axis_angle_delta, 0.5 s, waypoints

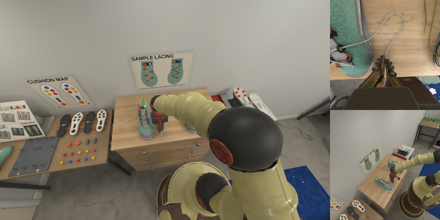R 416 156 992, 2 -1 -100, 0 -100 1, 2. Camera 43 189 1733, 57 -9 -82, -16 -99 1

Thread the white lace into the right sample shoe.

position: 2.0 1.6 5.2; rotation: -0.07 -0.20 -0.98 37.7; gripper: 0.0
